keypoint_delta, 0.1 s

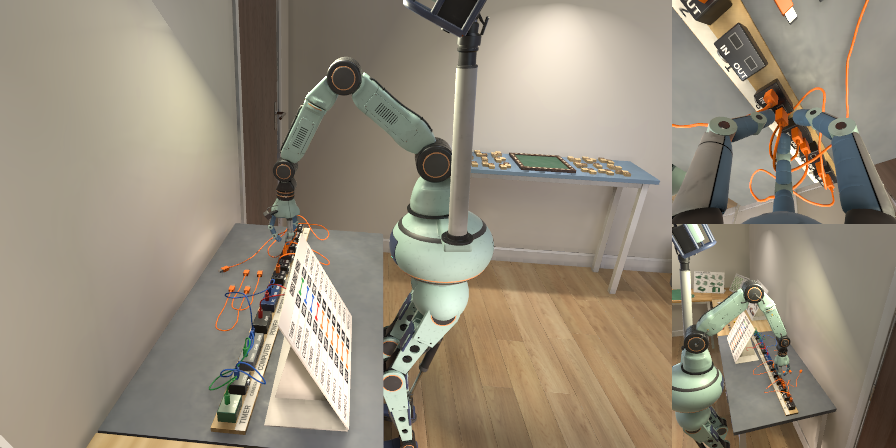R -145 754 1547, -1 100 0, -42 0 91, 26, tips 0 -21 147, 18 11 147, -20 11 147. Base. Camera 843, 2 41 91, 100 -4 0

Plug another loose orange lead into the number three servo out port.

R500500500498500504502500496t500499500i501501500m501500500 B500500500
